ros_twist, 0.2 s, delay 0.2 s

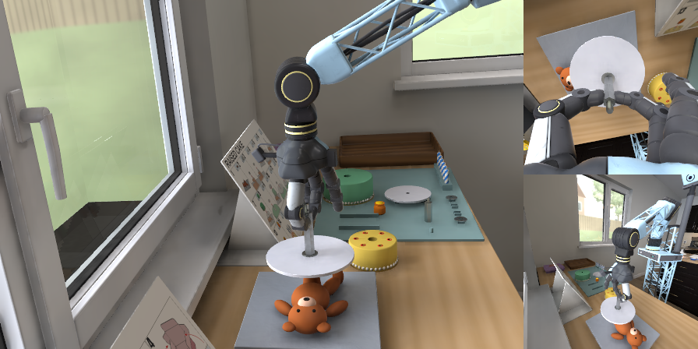R 698 552 964, 1 -4 -100, 10 -99 4, 10, tips 0 -20 157, 30 94 176, 0 13 160, -30 96 176. Camera 235 1447 1398, 51 -81 -31, -86 -51 -9

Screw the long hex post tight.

twist: {linear: {x: -0.006, y: 0.001, z: 0.000}, angular: {x: -0.01, y: 0.03, z: -1.67}}
gripper: {position: 0.000}
thumb: {thumb_x: 0.000, thumb_y: 0.000, thumb_z: 0.000}
index: {index_x: 0.000, index_y: 0.000, index_z: 0.000}
middle: {middle_x: 0.000, middle_y: 0.000, middle_z: 0.000}
ring: {ring_x: 0.000, ring_y: 0.000, ring_z: 0.000}
